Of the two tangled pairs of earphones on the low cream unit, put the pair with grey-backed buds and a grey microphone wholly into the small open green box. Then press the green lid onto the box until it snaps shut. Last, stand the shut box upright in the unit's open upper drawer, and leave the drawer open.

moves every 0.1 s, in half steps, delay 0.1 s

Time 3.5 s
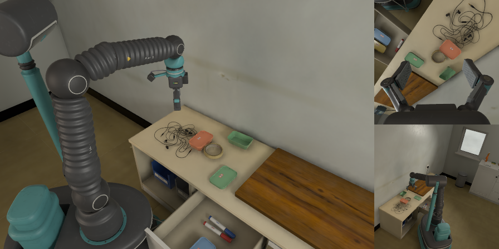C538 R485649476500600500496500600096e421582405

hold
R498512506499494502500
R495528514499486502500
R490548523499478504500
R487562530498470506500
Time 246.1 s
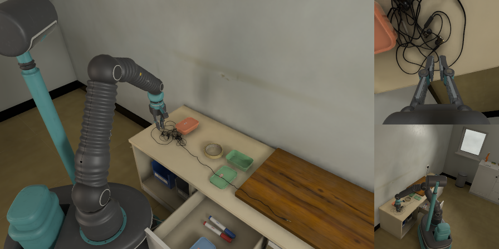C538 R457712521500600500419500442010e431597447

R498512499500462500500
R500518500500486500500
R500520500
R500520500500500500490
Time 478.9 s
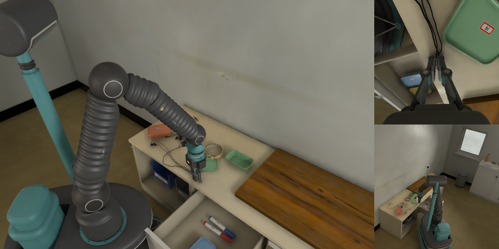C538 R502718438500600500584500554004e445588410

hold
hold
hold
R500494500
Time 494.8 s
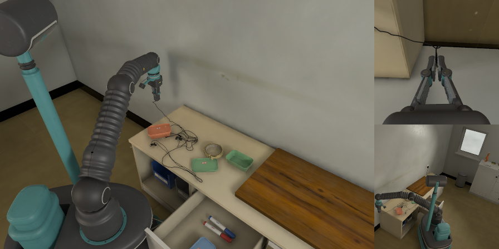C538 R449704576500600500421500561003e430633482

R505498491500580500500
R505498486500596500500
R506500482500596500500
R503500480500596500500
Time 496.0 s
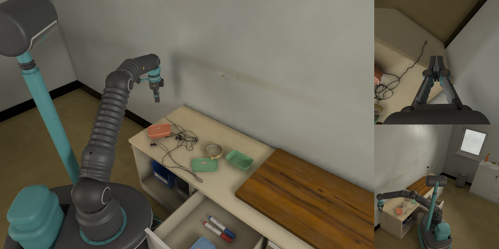C538 R450704571500600500508500600000e430627479

hold
hold
hold
hold
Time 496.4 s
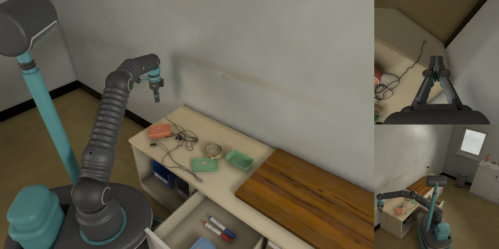C538 R450704571500600500507500600000e430627479

hold
hold
hold
hold
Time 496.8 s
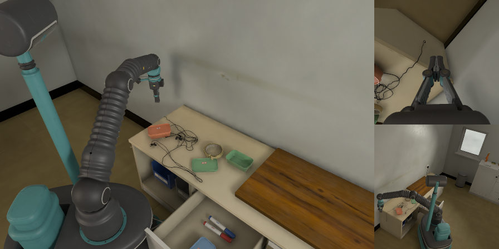C538 R450704571500600500507500600000e430627479

hold
hold
hold
hold
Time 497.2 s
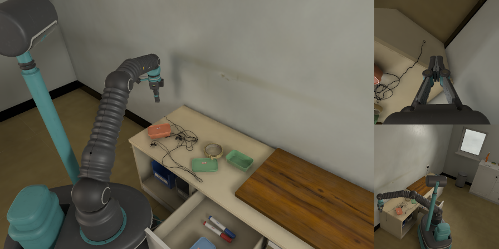C538 R450704571500600500507500600000e430627479

hold
hold
hold
R508496473500492500516
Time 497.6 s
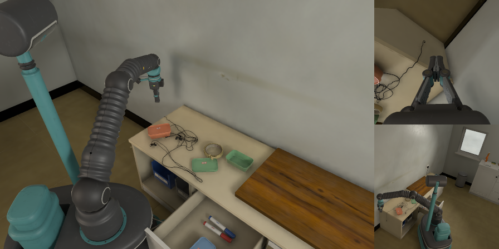C538 R450704571500600500507500600000e430627479

R520492445500482500500
R531488418500474500500
R533490404500470500500
R536486397500468500500
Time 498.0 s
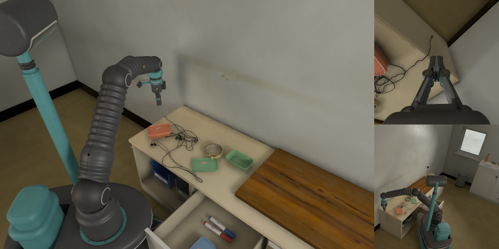C538 R454703559500600500493500600000e431618471

R536486397500466500500
R536488397500466500500
R536490397498468499500
R535494396497468500500
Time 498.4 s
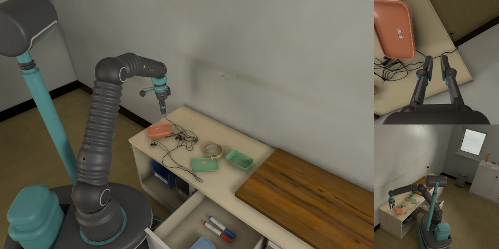C538 R462701537500600501469499595016e433603456

R532500396497468500500
R529514396500474500500
R525528398500480500500
R520538399498484499500
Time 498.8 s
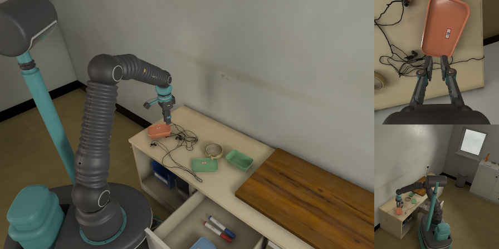C538 R468702515500600501450499587016e433595441

R518540401498484499500
R517540402498484499500
R518540408497486500500
R513532424497488500500
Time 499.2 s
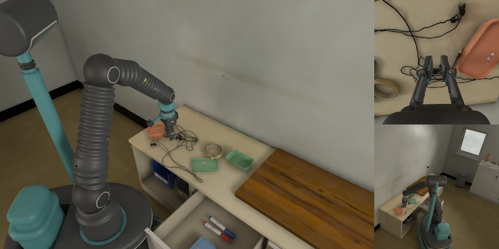C538 R472711494500600501440500580016e434590432

R510524445500492500500
R506520469
R503520490498498499500
R500518500
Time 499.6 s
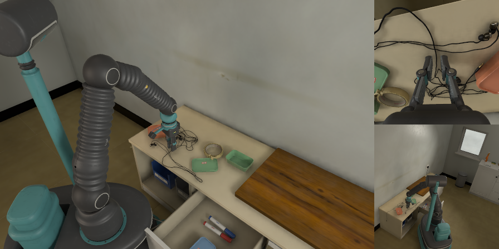C538 R474716484500600501437499577016e435589428

R500516503
R500510500
hold
hold
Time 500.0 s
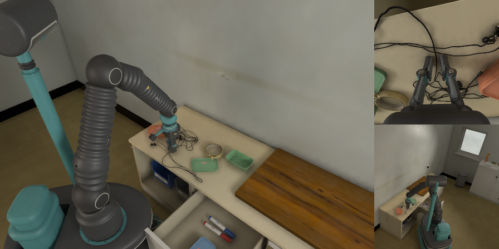C538 R474719484500600500436500577016e436590430

R500502500500500500484
hold
hold
hold
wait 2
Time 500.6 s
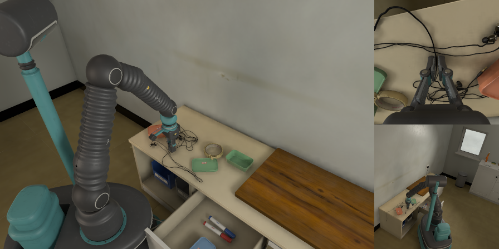C538 R474719484500600500436500577001e436590430

hold
hold
hold
hold
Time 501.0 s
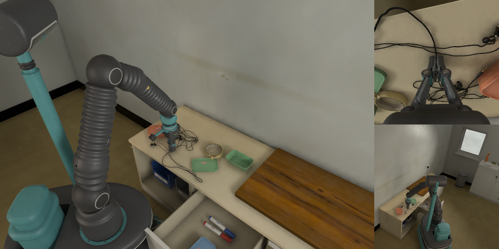C538 R474719484500600500436500577001e436590430

R502490497
R506482495
R508478493
R508480493500496500500
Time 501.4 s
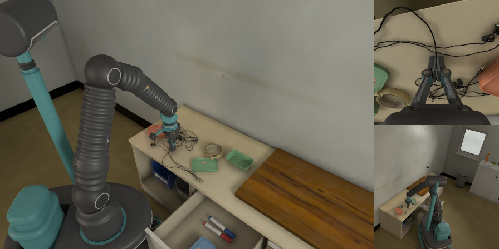C538 R475717484500600500436500577001e436590429

R519484489500474500500
R533488483500446500500
R545490477500424500500
R549490475500414500500
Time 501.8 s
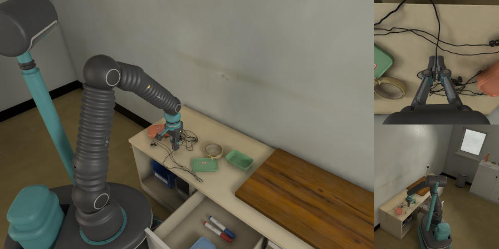C538 R480713481500600500418500558001e436589426

R547490475500418500500
R537492481500430500500
R516496495498452499500
R502498504498474499500
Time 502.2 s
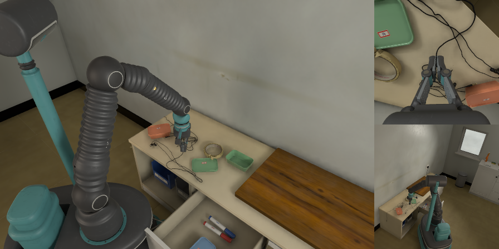C538 R489712476499600500400499507001e439589424

R521498479500484500500
R545496449500488500500
R532498462500488500500
R507500490501488498500
